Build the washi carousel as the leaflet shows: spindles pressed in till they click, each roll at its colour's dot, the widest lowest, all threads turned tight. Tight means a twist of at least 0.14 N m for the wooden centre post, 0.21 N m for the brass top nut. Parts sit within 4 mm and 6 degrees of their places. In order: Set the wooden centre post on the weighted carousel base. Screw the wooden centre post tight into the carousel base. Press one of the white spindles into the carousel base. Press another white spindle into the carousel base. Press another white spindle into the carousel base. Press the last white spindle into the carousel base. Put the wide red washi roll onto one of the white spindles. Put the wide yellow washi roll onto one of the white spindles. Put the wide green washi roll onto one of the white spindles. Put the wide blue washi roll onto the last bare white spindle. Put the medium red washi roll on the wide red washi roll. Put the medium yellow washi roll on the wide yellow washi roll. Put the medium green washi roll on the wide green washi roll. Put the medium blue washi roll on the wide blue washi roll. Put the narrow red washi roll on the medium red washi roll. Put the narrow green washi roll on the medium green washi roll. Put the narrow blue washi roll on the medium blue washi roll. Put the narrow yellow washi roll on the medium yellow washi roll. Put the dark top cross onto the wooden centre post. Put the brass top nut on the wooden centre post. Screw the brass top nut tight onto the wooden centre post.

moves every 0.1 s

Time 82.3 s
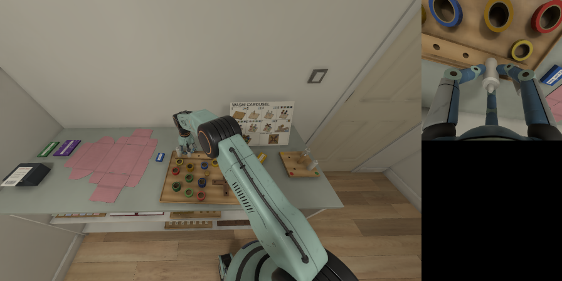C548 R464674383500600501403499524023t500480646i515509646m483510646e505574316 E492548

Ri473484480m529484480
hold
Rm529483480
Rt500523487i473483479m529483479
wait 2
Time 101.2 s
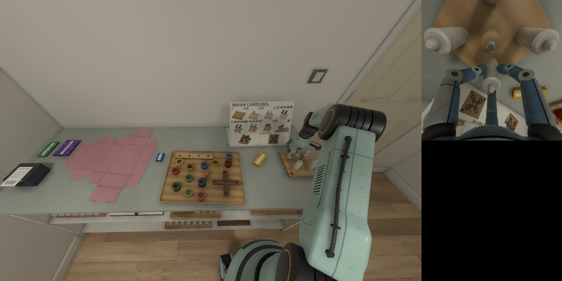C548 R626673380501600501404501472022t500481646i516509646m484510645e589563316 E492548

R500506500
R500506500t500521489i474483482m523486485
R500509500t500523487i471481479m526485482
R500511500t500526485i469480475m529483479
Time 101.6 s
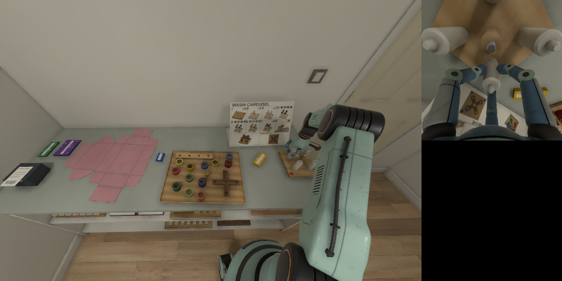C547 R626674380501600502404502472022t500481646i516509646m484509645e589564316 E492548

R500513500t501527484i468479474m530482478
R500501501i467481474m530482477
R500500500t500526485
hold
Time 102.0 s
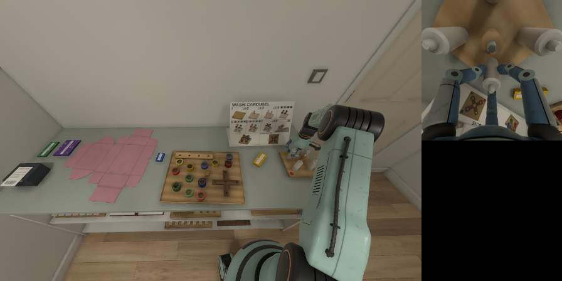C548 R626674380501600501404502472021t500481645i516510646m484510645e589564316 E492548

hold
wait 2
R500499499
R500498499
hold
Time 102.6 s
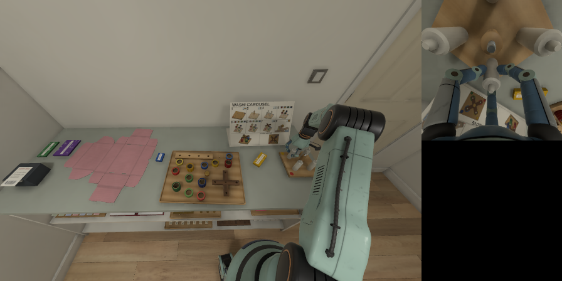C548 R626674379501600501404502472022t500481645i516510646m484509645e589564315 E492548

hold
R500497500t500514494i482489490m517490491
R500496500t500501500i499500500m501500500
R500493500t500498500i502501500m498501500
R500489499t500496499i503502499m497502499
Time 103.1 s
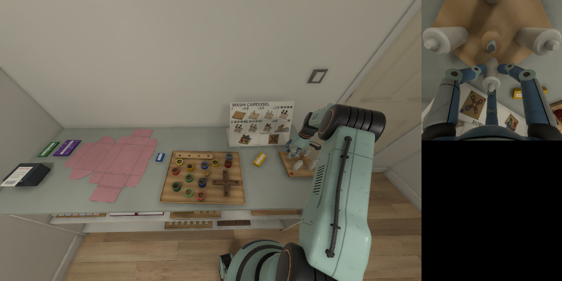C548 R626673380501600501404501472026t500479647i518511647m482511646e589563315 E492548

R500480499t500490499i510505499m491505499
R498471500t500484500i515508500m485509500
R489465499499501500500t500488501i512506501m488507501
R478464497499502500500m493504501
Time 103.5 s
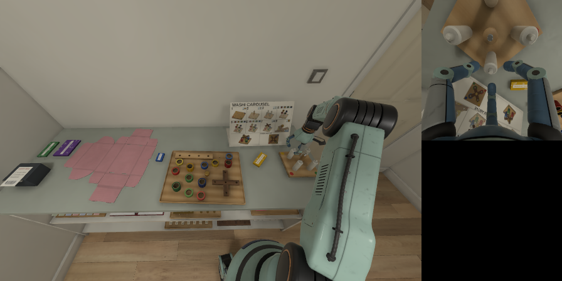C548 R625663380501600501404502472050t500467646i528516646m472516645e586556313 E492548

R463476496500503500500m498501501
R451494494500504500500
R447505494499505500500
R447509494499506501500
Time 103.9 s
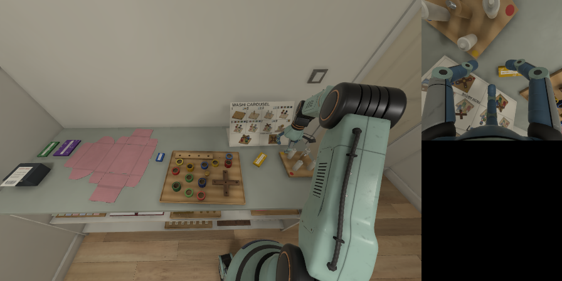C547 R608655377502600501403502477058t500464647i532518647m468519647e575546310 E492548

R447511494500507501500
R446511493500507501500
R446510493500507501500
R447510494500507501500
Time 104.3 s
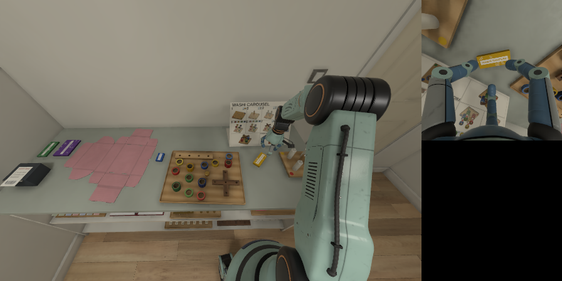C548 R584660375501600501401501487058t500464647i532518647m468519647e564542310 E492548

R447511494500507501500
R448511494500507501500
R448510494500507501500
R447510493500507501500
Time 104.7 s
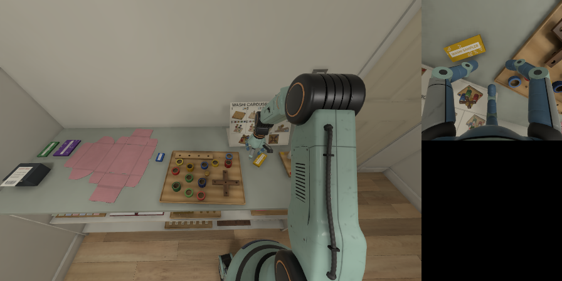C548 R557665372501600501400501500058t500464647i532518647m468519647e553541310 E492548

R447511493500506501500
R447512494499505501500
R453513495499504500500
R458514495500504500500
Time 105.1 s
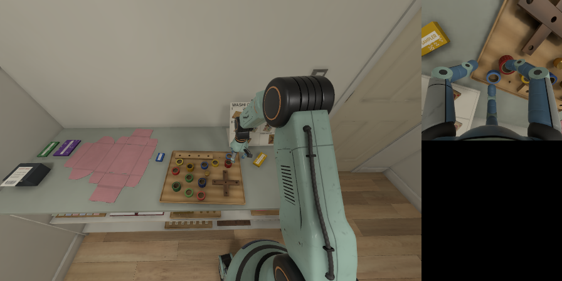C548 R537670369500600500400500507058t500464647i532518647m468519647e541543312 E492548

R471514496
R482513498
R493508499500500501500
hold
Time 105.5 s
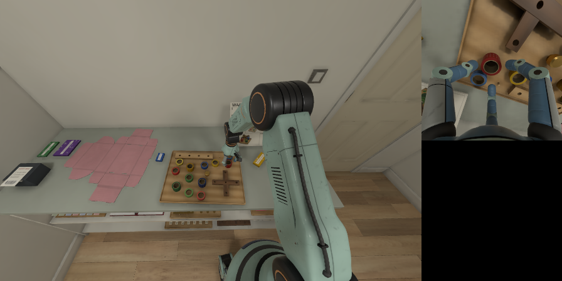C548 R526676368500600500400500510058t500464647i532518647m468519647e536547313 E492548

R500500500
hold
R500501500
R501506500
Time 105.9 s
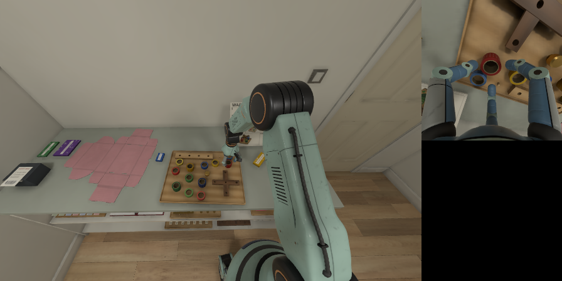C548 R526676368500600500400500510058t500464647i532518647m468519647e536547313 E492548

R501512500
R501515500
R500515500
R500513500
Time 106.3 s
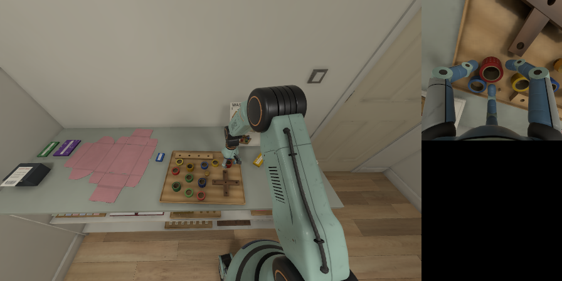C548 R526683368500600500400500510058t500464647i532518647m468519647e536550316 E492548

R500511500
R500506500
R500502500
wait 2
Rt500505500i495497500m504497500
